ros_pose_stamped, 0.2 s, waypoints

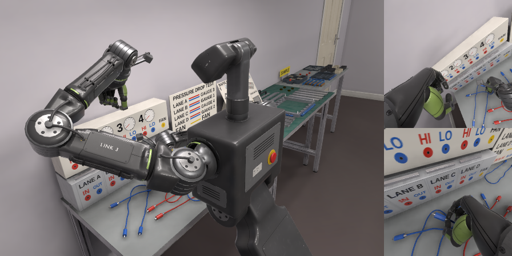R 456 53 86, 18 50 -85, 68 -69 -26, 0, tips 17 38 106, 20 53 108, 6 45 62, -10 43 56, -22 42 51. L 395 158 437, 0 0 -100, -100 0 0, 4, tips 17 -33 106, 18 -61 108, 6 -44 74, -10 -40 66, -22 -39 60. Base. Camera -363 602 738, 63 -66 -42, -74 -67 -6
right_pose: {position: {x: 0.4563, y: 0.0533, z: 0.0858}, orientation: {x: -0.902, y: -0.333, z: -0.177, w: 0.211}}
right_gripper: {position: 0.0000}
right_thumb: {thumb_x: 0.0170, thumb_y: 0.0377, thumb_z: 0.1063}
right_index: {index_x: 0.0198, index_y: 0.0530, index_z: 0.1080}
right_middle: {middle_x: 0.0063, middle_y: 0.0451, middle_z: 0.0624}
right_ring: {ring_x: -0.0101, ring_y: 0.0430, ring_z: 0.0560}
right_little: {little_x: -0.0219, little_y: 0.0417, little_z: 0.0508}
left_pose: {position: {x: 0.3954, y: 0.1581, z: 0.4368}, orientation: {x: 0.707, y: -0.707, z: 0.000, w: 0.002}}
left_gripper: {position: 0.0042}
left_thumb: {thumb_x: 0.0172, thumb_y: -0.0331, thumb_z: 0.1062}
left_index: {index_x: 0.0183, index_y: -0.0610, index_z: 0.1078}
left_middle: {middle_x: 0.0061, middle_y: -0.0437, middle_z: 0.0743}
left_ring: {ring_x: -0.0101, ring_y: -0.0401, ring_z: 0.0658}
left_little: {little_x: -0.0216, little_y: -0.0392, little_z: 0.0596}
base: {forward: 0.0000, left: 0.0000, turn_left: 0.000}

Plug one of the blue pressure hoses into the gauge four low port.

right_pose: {position: {x: 0.4681, y: 0.0268, z: 0.0721}, orientation: {x: -0.936, y: -0.203, z: -0.192, w: 0.212}}
right_thumb: {thumb_x: 0.0192, thumb_y: 0.0496, thumb_z: 0.0998}
right_index: {index_x: 0.0218, index_y: 0.0415, index_z: 0.1015}
right_middle: {middle_x: 0.0063, middle_y: 0.0443, middle_z: 0.0632}
right_ring: {ring_x: -0.0107, ring_y: 0.0425, ring_z: 0.0556}
right_little: {little_x: -0.0212, little_y: 0.0409, little_z: 0.0514}
left_pose: {position: {x: 0.3953, y: 0.1582, z: 0.4368}, orientation: {x: 0.707, y: -0.707, z: 0.000, w: 0.002}}
left_gripper: {position: 0.0044}
left_thumb: {thumb_x: 0.0173, thumb_y: -0.0334, thumb_z: 0.1059}
left_index: {index_x: 0.0180, index_y: -0.0607, index_z: 0.1080}
left_middle: {middle_x: 0.0060, middle_y: -0.0437, middle_z: 0.0743}
left_ring: {ring_x: -0.0101, ring_y: -0.0402, ring_z: 0.0657}
left_little: {little_x: -0.0214, little_y: -0.0393, little_z: 0.0597}
base: {forward: -0.0001, left: 0.0000, turn_left: 0.000}
